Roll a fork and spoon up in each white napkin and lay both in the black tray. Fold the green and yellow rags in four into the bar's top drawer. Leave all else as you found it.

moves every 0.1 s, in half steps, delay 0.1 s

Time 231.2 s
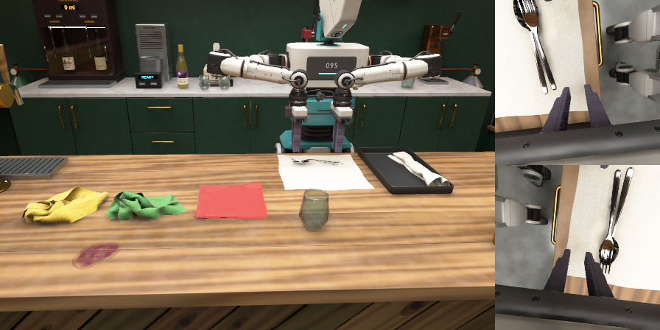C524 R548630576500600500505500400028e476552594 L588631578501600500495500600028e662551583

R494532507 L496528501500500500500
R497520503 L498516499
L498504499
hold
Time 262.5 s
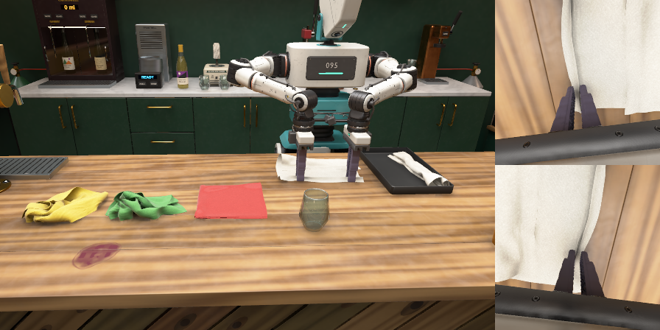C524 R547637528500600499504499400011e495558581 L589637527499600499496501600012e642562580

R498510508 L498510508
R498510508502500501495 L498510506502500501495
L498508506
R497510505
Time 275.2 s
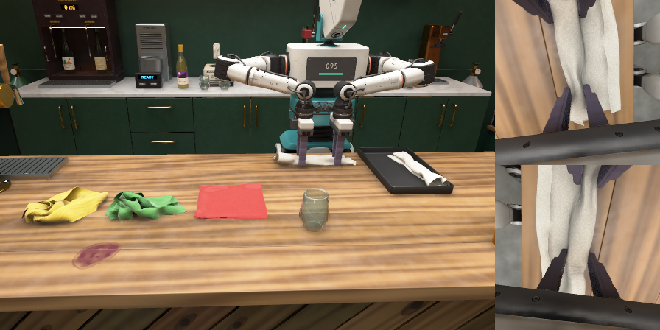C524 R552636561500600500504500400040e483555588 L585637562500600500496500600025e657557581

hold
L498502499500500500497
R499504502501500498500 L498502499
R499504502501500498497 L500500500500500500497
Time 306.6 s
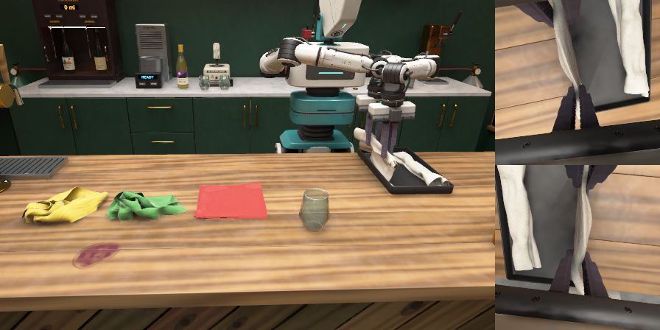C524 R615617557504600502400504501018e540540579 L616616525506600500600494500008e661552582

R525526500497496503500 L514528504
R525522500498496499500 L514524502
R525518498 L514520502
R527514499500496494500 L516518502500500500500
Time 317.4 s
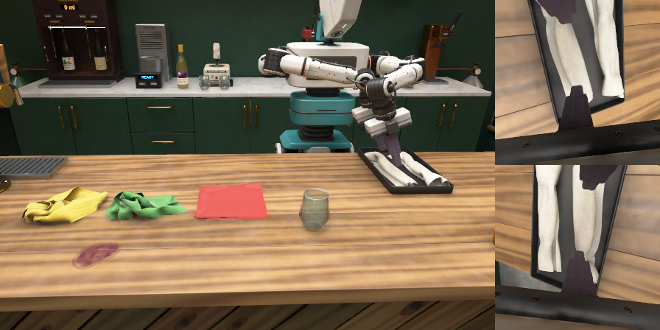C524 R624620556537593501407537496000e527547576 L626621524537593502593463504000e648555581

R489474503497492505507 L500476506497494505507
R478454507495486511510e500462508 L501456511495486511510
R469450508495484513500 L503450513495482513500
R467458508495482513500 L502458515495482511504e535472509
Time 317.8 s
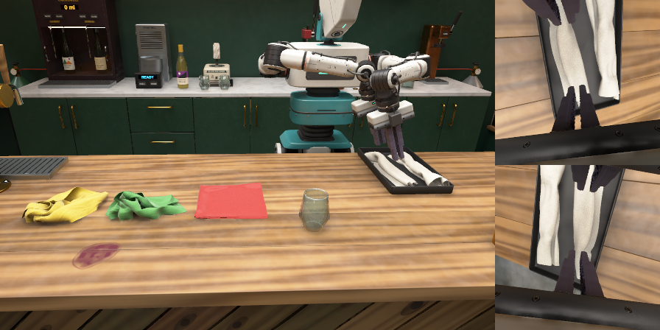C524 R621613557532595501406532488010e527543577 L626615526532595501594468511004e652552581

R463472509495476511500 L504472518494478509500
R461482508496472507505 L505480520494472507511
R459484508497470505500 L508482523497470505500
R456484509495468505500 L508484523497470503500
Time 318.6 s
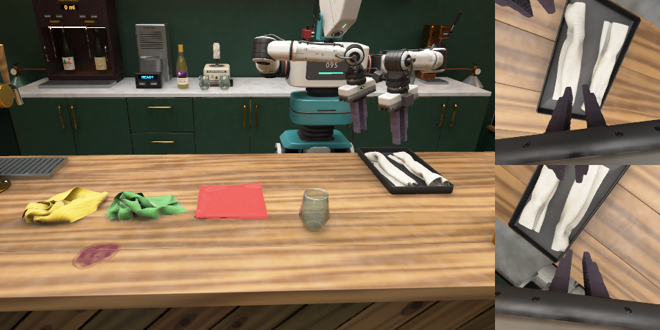C524 R602604561521598505417520447020e517538579 L629605535521598504583480552020e667546585

R446490509497470505500 L515488531497470505500e537480518
R444488508497470505505 L517488531497470503505
R440490507497470505500 L517488531497470505500
R436492508496470507500 L516490533497470505500
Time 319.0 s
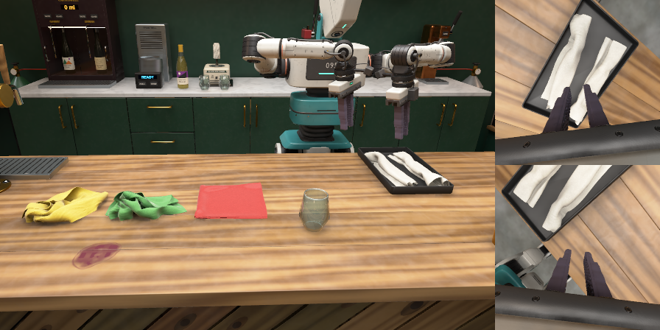C524 R590602563516598506431515429025e508537581 L632602542517598506569484571025e675542589

R435492510496468507500 L518492536497470505500
R433492509497468505505e452498518 L521492537497470505505
R430494506497470505500e449498522 L521492537497468505500
R428494508497470505500e451502522 L521492539497468503500
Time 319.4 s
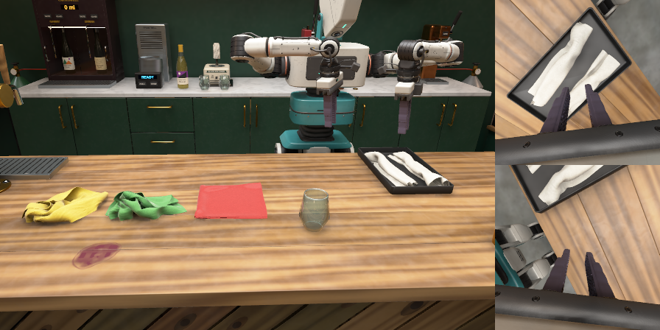C524 R575600565511599505450510414030e498537584 L637601550511599505551490585030e685542594

R426494507497470505500e450502526 L522494541497470503500
R424496507497470505505e447506529 L524494542497470505505
R421496508496470507500 L528496543497470505500
R417496507494470507500 L528496544497470503500
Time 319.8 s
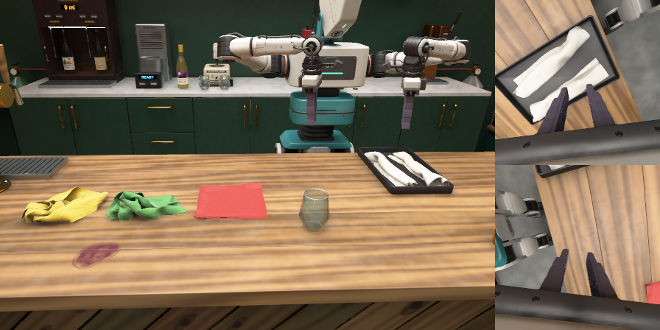C524 R558599567507600504471506405035e486538590 L642599559506600504530495595035e695541601

R415498509495470505500 L527496546497470503500
R411498510497470505505 L529498547497470505505
R409498507496470507500 L530498549497470505500
R416500507497472505500e452512549 L531498547497472503500e538504553
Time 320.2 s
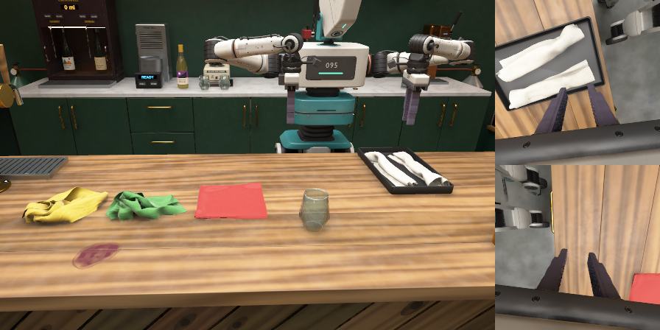C524 R538598568502600501494501400040e472542600 L648599569502600501506499600040e706543611

R447500505499482504500 L520500528499484502500
hold
hold
L500500500500500500500
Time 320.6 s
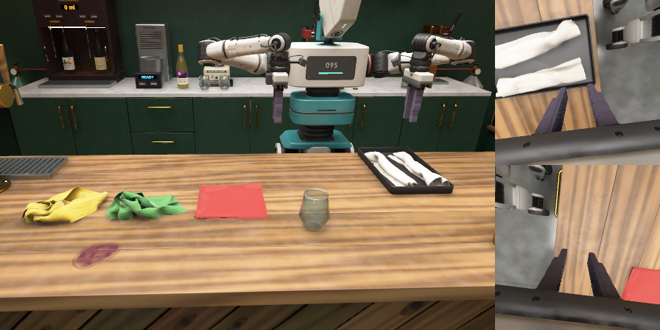C524 R529598569500600500505500400040e465544607 L652598574500600500496500600040e711544619

hold
hold
B500500499
B497500492
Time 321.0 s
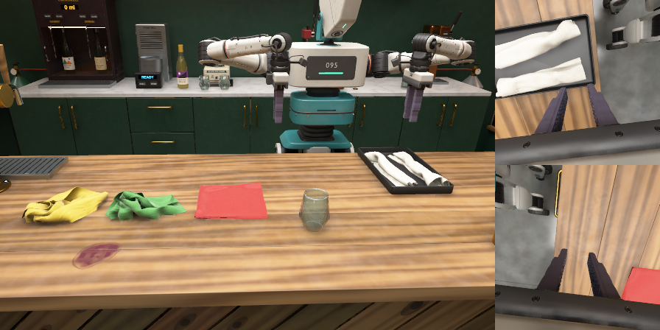C524 R529598569500600500505500400040e466544607 L652598575500600500496500600040e711544619

B492500480
L498500501 B487500465
R497500503 B483501452
L498500500 B479501442
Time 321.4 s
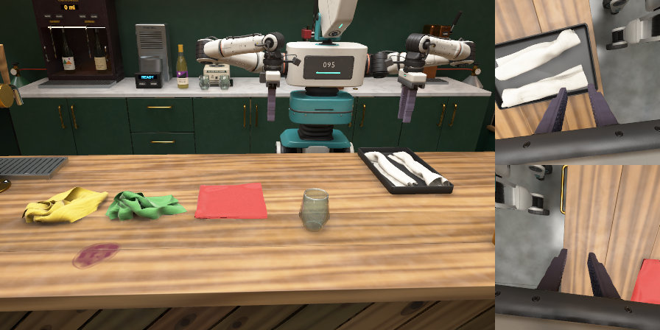C524 R522598578500600500497500400040e462544617 L644598574500600500504500600040e708544614

R498500502 B476501435
L498498500 B474502431
B474502430
B475502432
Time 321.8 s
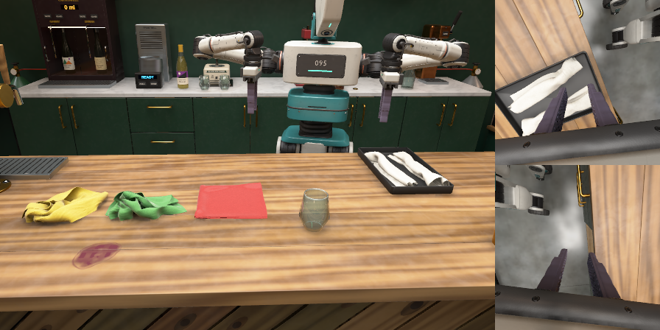C524 R505598604500600500476500403040e455544653 L624598574500600500524500597040e695544602

B477501437
B480501445
L502500500 B484501455
R502500498 B489501468
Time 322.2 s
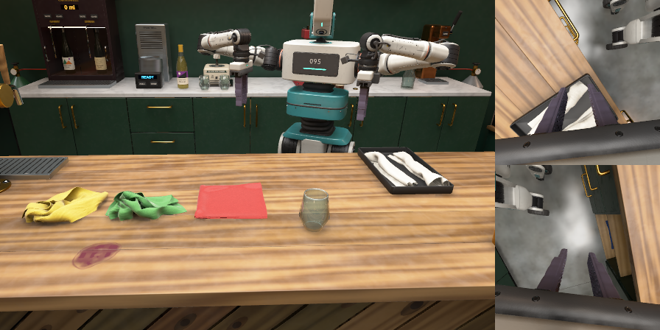C524 R495598630500600500459500409040e455544689 L606598579500600500542500591040e681544592

B494500483
R501500496 L501502498 B498500493
L502502499 B501500493
B502500485
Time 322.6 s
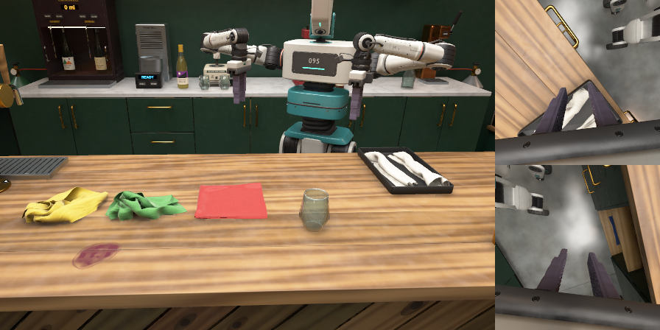C524 R493598636500600500454500411040e457544701 L602598580500600500546500589040e676544589

B503500474
B504500464
L498500501 B505499456
L497500499 B505499449
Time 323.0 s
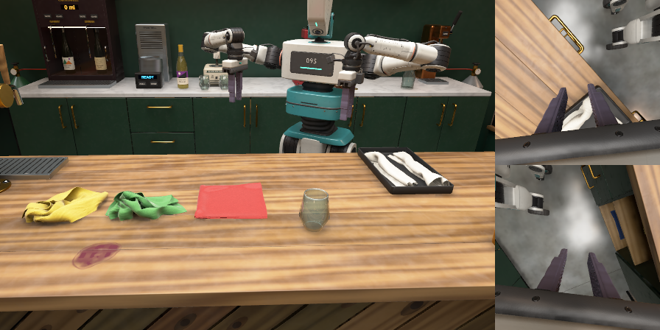C524 R488598644500600500446500416040e457544709 L591598578500600500554500584040e667544582

R499500503 B505500443
B506500437
B507500431
L498500501 B508499427
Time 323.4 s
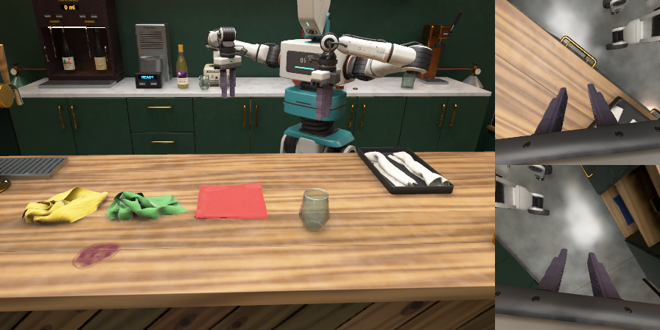C524 R479598662500600500432500427040e461544731 L569598578500600500569500573040e645544568

B508499424
B508499422
B508500421
B509500421
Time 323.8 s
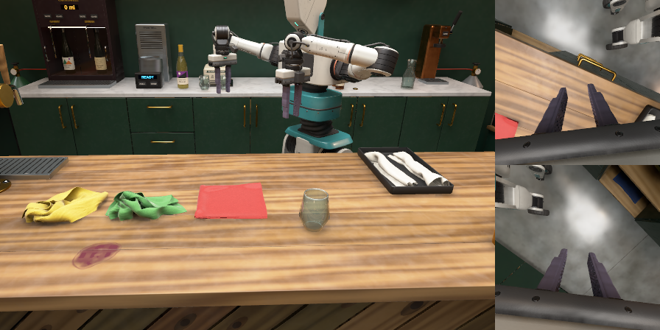C524 R473598687500600500416500445040e471544757 L539598584500600500584500554040e612544556

B509500422
B508499425
B507499428
R502500501 B507499433
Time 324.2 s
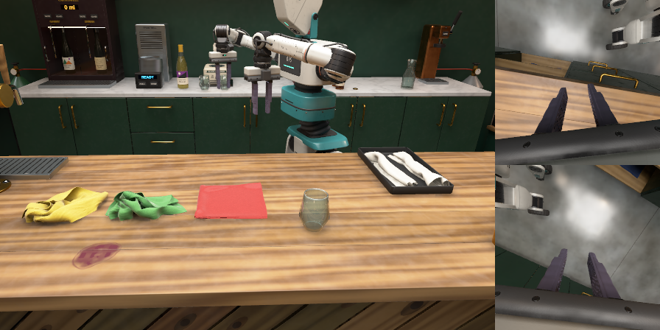C524 R472598712500600500406500466040e487544781 L513598596500600500594500533040e576544552

B506500438
B506500444
B505500451
B504500460
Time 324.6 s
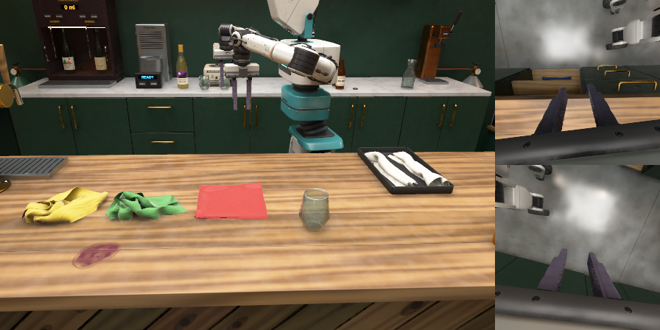C524 R476598731500600500401500485040e505544797 L495598610500600500599500515040e547544555

L501500498 B503500468
R499500497 B503500476
R499500498 B502500485
R499500498 L501500498
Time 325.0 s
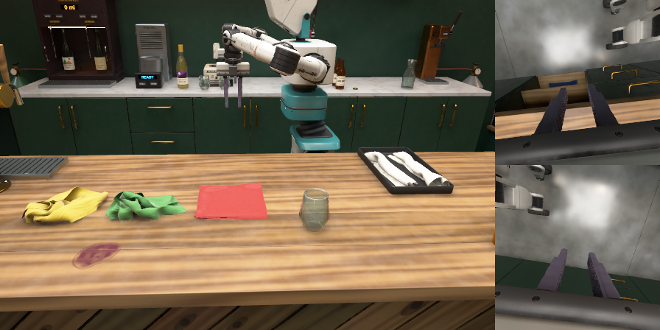C524 R479598740500600500400500494040e515544804 L487598618500600500600500506040e533544559

B504500500
B511500501
B519500500
B526500500
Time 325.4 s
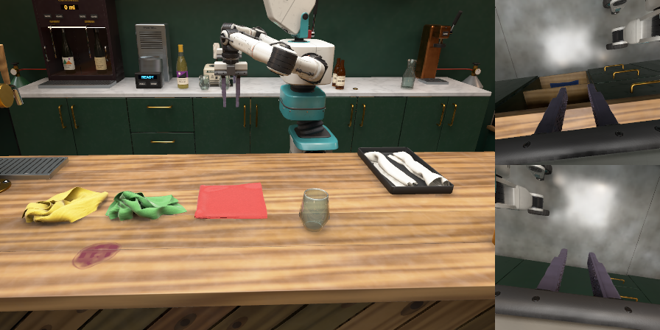C524 R477598740500600500400500494040e514544804 L484598618499600500600501505040e530544559

B533500500
B540500500
B546500500
B551500500
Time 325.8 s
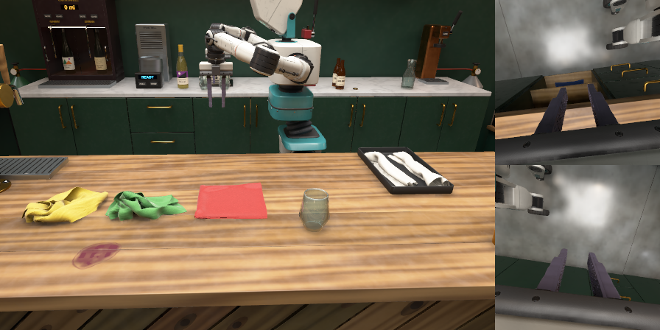C524 R461598739500600500400500494040e500544803 L468598617499600500600501505040e515544558

B556500500
B561500500
B564500500
B566500501
